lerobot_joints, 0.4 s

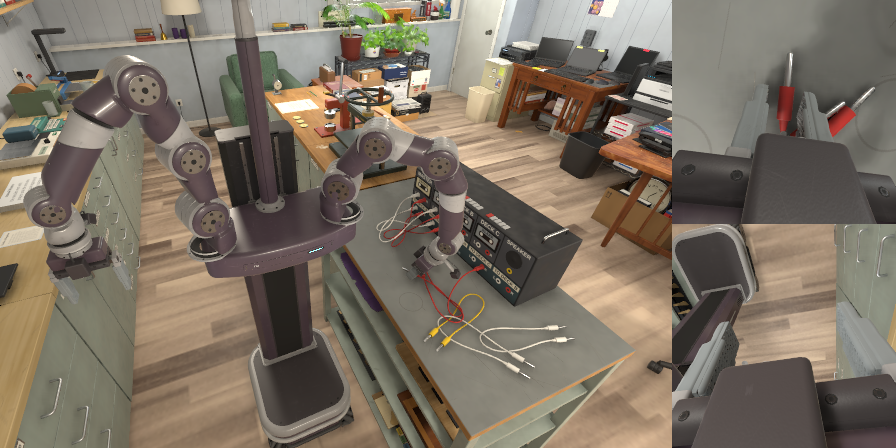R joints 70 1 3 132 0 44 -70, 150 -435 303, 0 0 -100, 0 -100 0, 94. L joints 55 34 55 81 -26 33 171, 159 419 17, -40 -16 -90, -36 93 0, 30. Torso joints 821. Base. Camera 830 -154 889, -73 30 -62, 39 92 0
{"right_j1.pos": 70.1, "right_j2.pos": 1.5, "right_j3.pos": 2.8, "right_j4.pos": 132.1, "right_j5.pos": 0.0, "right_j6.pos": 43.7, "right_j7.pos": -70.0, "right_grip.pos": 100, "left_j1.pos": 54.7, "left_j2.pos": 34.5, "left_j3.pos": 55.4, "left_j4.pos": 81.3, "left_j5.pos": -25.6, "left_j6.pos": 33.3, "left_j7.pos": 171.0, "left_grip.pos": 32, "t1.pos": 820.6, "forward.pos": 0.0, "left.pos": 0.0, "turn_left.pos": 0.0}

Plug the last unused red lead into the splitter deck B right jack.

{"right_j1.pos": 70.0, "right_j2.pos": 1.4, "right_j3.pos": 2.8, "right_j4.pos": 132.1, "right_j5.pos": 0.0, "right_j6.pos": 43.7, "right_j7.pos": -69.9, "right_grip.pos": 100, "left_j1.pos": 54.5, "left_j2.pos": 34.6, "left_j3.pos": 55.3, "left_j4.pos": 81.0, "left_j5.pos": -25.4, "left_j6.pos": 33.1, "left_j7.pos": 171.0, "left_grip.pos": 32, "t1.pos": 820.5, "forward.pos": -0.1, "left.pos": 0.0, "turn_left.pos": 0.0}
